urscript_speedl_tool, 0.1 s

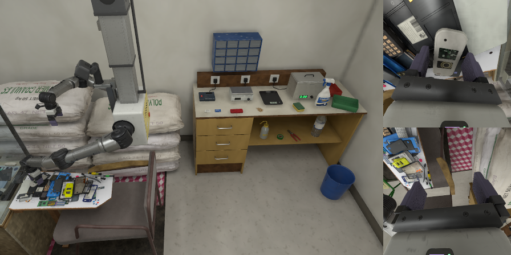R -906 1088 1342, 0 100 0, -6 0 100, 94. L -1069 1431 1102, -5 100 -6, -87 -1 50, 66. Base. Camera 2156, 0 66 76, 100 0 0

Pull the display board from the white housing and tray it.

speedl(in_tool([0.000, 0.000, 0.000, 0.00, 0.00, 0.00]), a=5) # right
rq_move(0) # right
speedl(in_tool([0.000, 0.000, 0.000, 0.00, 0.00, 0.00]), a=5) # left
rq_move(76) # left
set_base([0.000, 0.000, 0.00])
